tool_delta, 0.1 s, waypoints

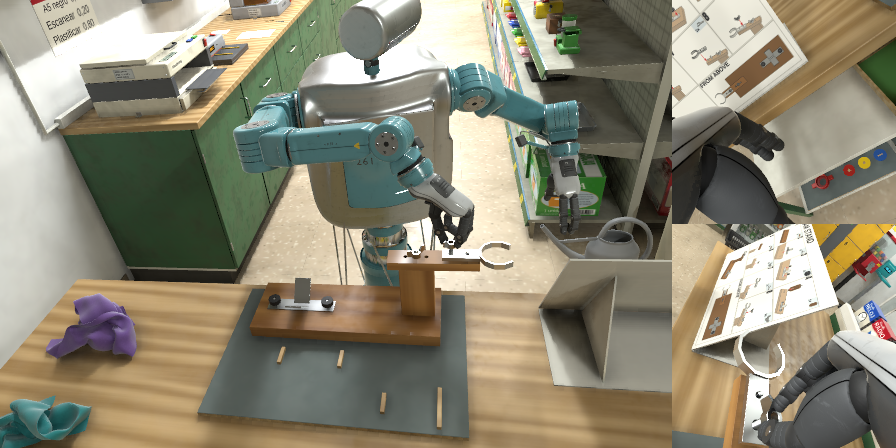R 139 585 732, 0 100 0, 81 0 -59, 4, tips 15 33 124, 16 58 125, 6 45 63. L 433 730 978, -1 99 13, -4 -13 99, 96, tips 15 12 123, 21 -106 124, 4 -106 125. Base. Camera 812, -8 58 81, 99 13 0

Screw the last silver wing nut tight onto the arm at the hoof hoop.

R500500504500500500496t501513496i502488496m500500500 L500500500 B500500500
